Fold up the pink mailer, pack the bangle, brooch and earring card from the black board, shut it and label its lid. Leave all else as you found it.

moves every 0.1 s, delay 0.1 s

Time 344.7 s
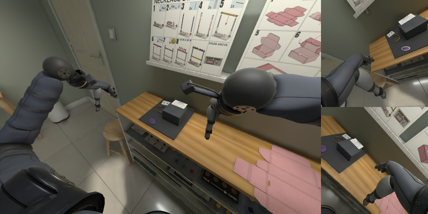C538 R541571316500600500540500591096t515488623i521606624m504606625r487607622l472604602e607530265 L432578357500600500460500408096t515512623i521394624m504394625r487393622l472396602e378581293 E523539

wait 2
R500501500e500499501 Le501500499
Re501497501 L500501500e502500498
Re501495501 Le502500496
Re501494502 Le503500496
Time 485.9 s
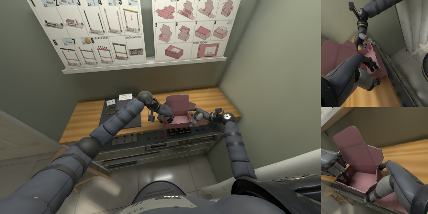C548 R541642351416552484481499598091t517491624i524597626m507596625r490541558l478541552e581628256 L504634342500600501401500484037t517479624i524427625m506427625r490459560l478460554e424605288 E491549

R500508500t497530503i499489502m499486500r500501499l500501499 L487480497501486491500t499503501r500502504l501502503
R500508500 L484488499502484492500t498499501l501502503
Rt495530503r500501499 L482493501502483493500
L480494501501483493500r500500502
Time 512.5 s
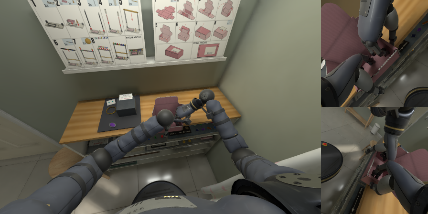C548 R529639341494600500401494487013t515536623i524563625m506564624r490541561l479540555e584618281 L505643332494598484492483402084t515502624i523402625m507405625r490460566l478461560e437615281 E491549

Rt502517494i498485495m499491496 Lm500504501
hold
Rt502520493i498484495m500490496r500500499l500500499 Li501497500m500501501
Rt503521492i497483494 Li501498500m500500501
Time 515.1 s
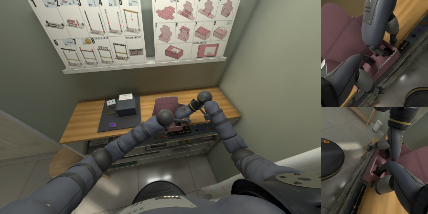C548 R529643342502600502401502487005t516538623i523557625m506558623r490543555l478542551e584618282 L505643333494598484493483402084t515502624i524403625m506403625r490460566l478461560e437615281 E491549

R501511500499500499500t501509497 Li500507501
Ri500496499 Lm500498501
hold
Rt501508497m500501500 Lm500498501
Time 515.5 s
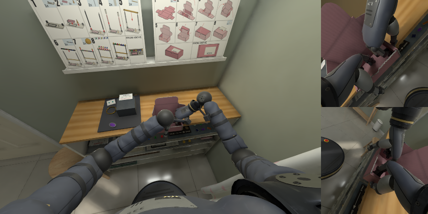C548 R529644341502600502401503486006t516538623i524558625m506559623r490543555l478542551e584618281 L505643333494598484493483402083t515502624i524405625m506404625r490460566l478461560e437615281 E491549

hold
R501501500t500504499i499498499m500500501 Li500506501
R501483499t500500501i499500500m500499500
R502469498499504503500t500498500i500501500m500501500
R506464498499510507500t500498500i500502500m500502499r500500499
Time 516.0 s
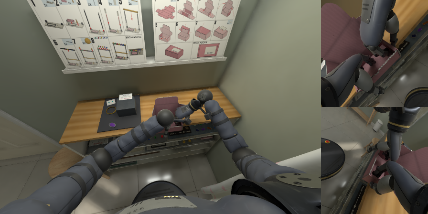C548 R530635340500600501400500491009t515536623i523560625m506560624r490543556l478542551e585617281 L505643332494598484492483402082t515502624i524406626m506405626r490460566l478461560e437615280 E491549

R511472499499514509500t500496500i500503500m500504500 Li499503501
R515482502499516509500t500491501i500509500m500508501r500499502l500499501e506505484 Lm500497500
R517490505499517508500t500485501i500514501m500513502r500499504l501497503
R518494506500517507500r500497505l500499504
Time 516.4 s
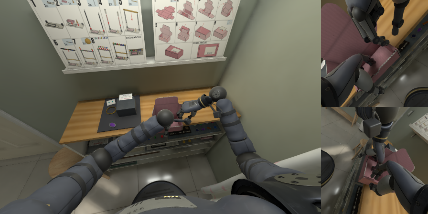C548 R536627341487599502402487515030t515525624i523570625m506570625r490542558l478540553e588619276 L505643332494598484492483402083t515502624i524405626m506404625r490460566l478461560e437615281 E491549

R520496506500517507500t500491500i500507500r500499506l501499503
R520496505500516507500l500501504 Li500503500
R520497506500516507500t500498500m500501500r500500503l501499505 Lm501498500
R519497506500517507500i500501500r500500502
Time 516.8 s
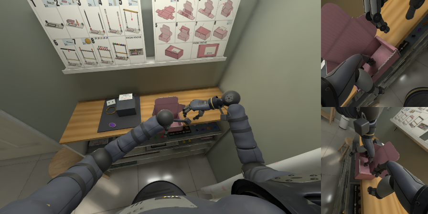C548 R544625343477597507411476539040t515519624i523574625m506575625r490541563l478539558e591621267 L505643332494598484492483402083t515502624i524405625m506404625r490460566l478461560e437615281 E491549

R516497507500517507500t500499500r500500502
R513497509500517507500r500500502 Li500502501
R508498510501517506500r500500502e488509488 Lm501498500
R502500512502516506500
